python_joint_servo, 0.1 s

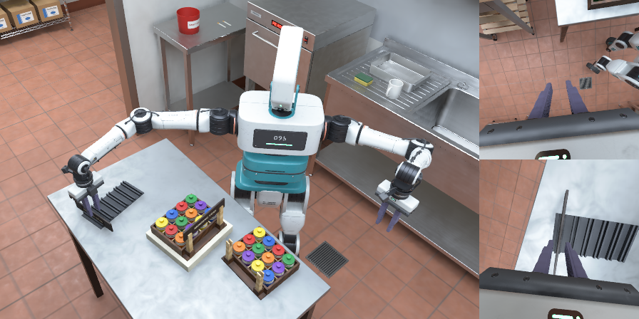R joints 92 89 -99 57 -86 84 -91, 315 -730 74, 0 0 -100, -85 53 0, 28. L joints 98 66 -73 98 97 -113 -11, 430 379 249, 0 0 -100, -71 -70 0, 34. Torso joints 398. Base. Camera 1356 -129 1406, -72 -1 -69, -5 100 4
right.servo_j([1.613, 1.556, -1.729, 0.988, -1.508, 1.473, -1.580])
right.gripper.move(0.028)
left.servo_j([1.706, 1.154, -1.275, 1.715, 1.695, -1.974, -0.194])
left.gripper.move(0.034)
torso.move(0.398)
base.move(0.000, 0.000, 0.000)

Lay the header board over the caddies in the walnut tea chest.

right.servo_j([1.582, 1.546, -1.747, 0.984, -1.481, 1.433, -1.577])
